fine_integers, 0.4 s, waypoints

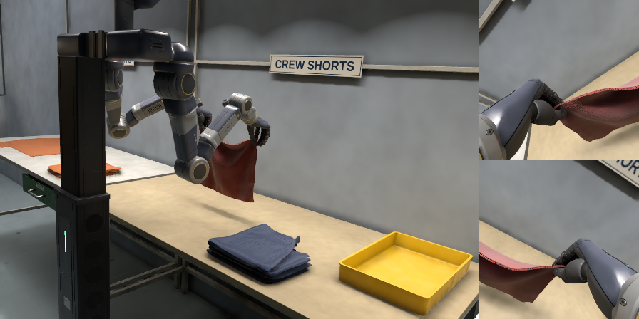R 547 -144 353, 25 21 -94, 97 0 26, 0, tips 14 41 125, 21 54 127, 3 52 126, -13 47 122, -28 48 109. L 544 153 352, 26 0 -97, -97 0 -26, 0, tips 16 -38 125, 23 -51 126, 4 -49 125, -12 -47 122, -27 -49 110. Base. Camera -688 -1223 612, 71 67 -20, 69 -72 6
54683,-14405,35274,21297,22008,5150,0,1388,4112,12513,2148,5408,12673,342,5192,12578,-1265,4743,12191,-2793,4845,10937,54445,15332,35225,-20876,20779,-2680,0,1597,-3787,12530,2257,-5145,12605,393,-4857,12464,-1239,-4745,12189,-2718,-4903,10951,0,0,0

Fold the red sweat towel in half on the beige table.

54668,-14424,35353,21294,22011,5150,0,2027,8011,10377,1892,2965,11544,488,3994,11930,-1266,4738,12191,-2786,4842,10937,54470,15335,35210,-20906,20771,-2700,0,1975,-7712,10453,1798,-2840,11453,489,-3975,11959,-1240,-4739,12190,-2797,-4976,10947,-66,4,-3
